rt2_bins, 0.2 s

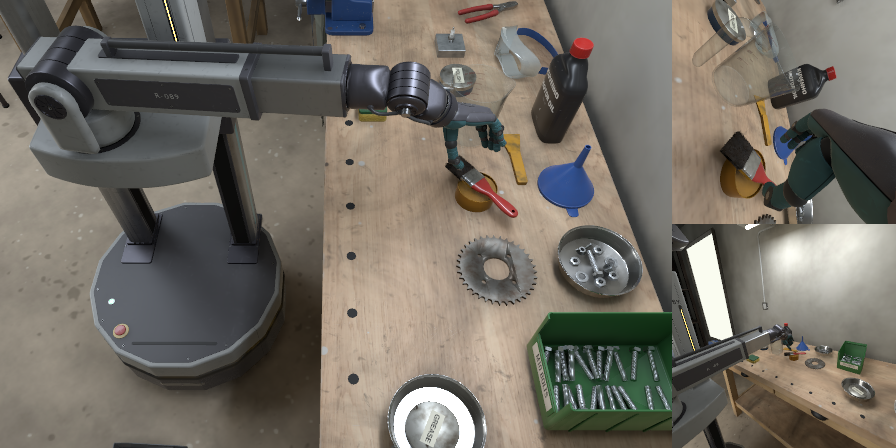R 133 752 113, 30 34 -89, -61 78 10, 60, tips 15 9 122, 21 84 123, 4 84 123, -12 80 120, -28 83 106. Camera 822 485 869, -57 0 -82, 0 100 0

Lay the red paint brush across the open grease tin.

0 127 119 147 132 128 128 93 128 129 128 128 128 128 128 128 128 128 128 128 128 128 128
